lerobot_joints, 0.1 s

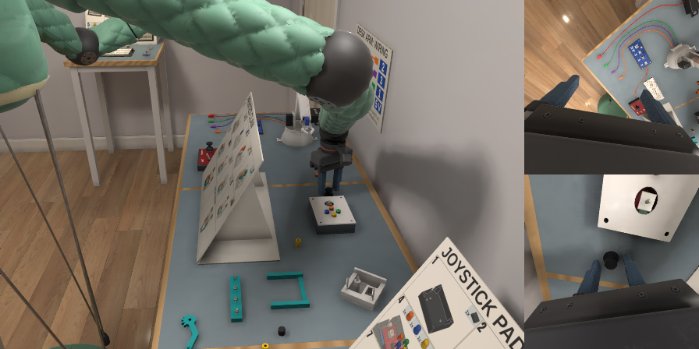R joints 61 50 -96 83 -108 60 -36, 763 -391 824, 0 0 -100, -97 26 0, 40. L joints 44 18 -24 82 33 -116 22, 906 236 1119, 2 1 -100, 0 -100 -1, 110. Torso joints 935. Base. Camera -167 -1056 1503, 62 62 -49, 71 -70 0
{"right_j1.pos": 61.0, "right_j2.pos": 49.7, "right_j3.pos": -96.1, "right_j4.pos": 83.2, "right_j5.pos": -107.6, "right_j6.pos": 60.1, "right_j7.pos": -35.7, "right_grip.pos": 36, "left_j1.pos": 44.5, "left_j2.pos": 18.2, "left_j3.pos": -24.3, "left_j4.pos": 82.4, "left_j5.pos": 32.5, "left_j6.pos": -115.6, "left_j7.pos": 22.3, "left_grip.pos": 100, "t1.pos": 934.7, "forward.pos": 0.0, "left.pos": 0.0, "turn_left.pos": 0.0}

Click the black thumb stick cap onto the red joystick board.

{"right_j1.pos": 61.0, "right_j2.pos": 49.7, "right_j3.pos": -96.1, "right_j4.pos": 83.1, "right_j5.pos": -107.5, "right_j6.pos": 60.1, "right_j7.pos": -35.8, "right_grip.pos": 12, "left_j1.pos": 44.5, "left_j2.pos": 18.2, "left_j3.pos": -24.3, "left_j4.pos": 82.4, "left_j5.pos": 32.5, "left_j6.pos": -115.6, "left_j7.pos": 22.3, "left_grip.pos": 100, "t1.pos": 934.7, "forward.pos": -0.1, "left.pos": 0.0, "turn_left.pos": 0.0}
